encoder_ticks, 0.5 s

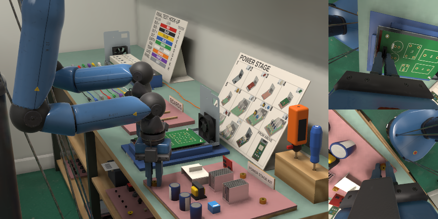R joints 0 -22 113 0 -91 120, 296 -214 29, 0 0 -100, -87 50 0, 16. L joints -38 -4 103 0 -99 -52, 344 11 58, 0 0 -100, 100 0 0, 12. Torso joints 729. Base. Camera -138 -1462 704, 33 88 -33, 93 -36 -3
2043,1797,3337,2049,1008,3416,16,1618,2008,3215,2048,922,1455,12,729,0,0,2048

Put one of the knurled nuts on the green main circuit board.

2028,1797,3386,2048,959,3208,9,1640,2003,3310,2048,831,1433,12,729,0,0,2048
